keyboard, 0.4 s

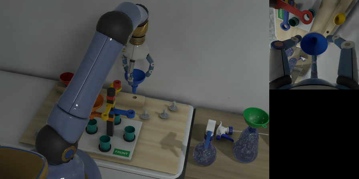R 48 906 1238, 2 100 2, 33 -2 95, 77, tips 0 -47 146, 40 23 146, -40 23 146. Base. Camera 1140, 3 62 78, 100 -5 0

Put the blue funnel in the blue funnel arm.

> a10 r12 s93 e3 x14
